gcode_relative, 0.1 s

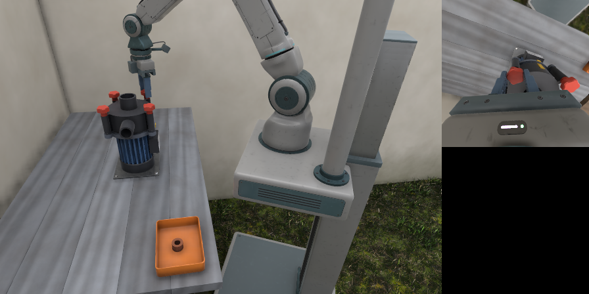R 567 -48 1025, 0 0 -100, -77 64 0, 36. Base. Camera 33 814 1401, 24 -82 -52, -96 -29 2

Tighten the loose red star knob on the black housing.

G91 G1 X0.0 Y0.0 Z0.0 A0.0 B0.0 C-12.9 S26.7
